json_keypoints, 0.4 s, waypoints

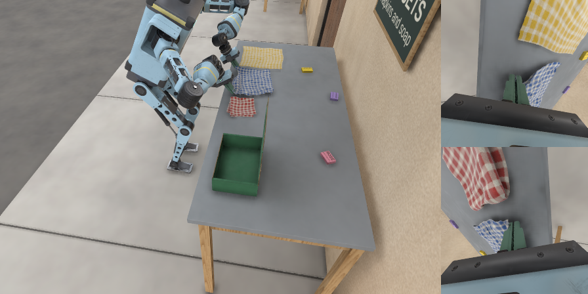R 409 -185 24, 57 7 -82, -82 8 -56, 2. L 413 55 27, 56 -5 -83, 83 2 56, 2. Base. Camera 554 -1558 973, -11 69 -71, 99 15 0
{"right": {"points": [340.9, -193.9, 122.0, 417.9, -185.8, 29.6, 400.0, -184.1, 17.4]}, "left": {"points": [346.1, 60.6, 126.1, 422.4, 55.3, 33.0, 404.2, 54.9, 20.7]}, "base": [0.0, 0.0, 0.000]}

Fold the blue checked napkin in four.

{"right": {"points": [362.4, -196.4, 148.8, 414.1, -185.8, 40.6, 395.3, -184.7, 33.6]}, "left": {"points": [369.4, 63.2, 151.6, 423.0, 56.7, 43.7, 399.0, 56.5, 34.8]}, "base": [0.0, -0.1, 0.000]}
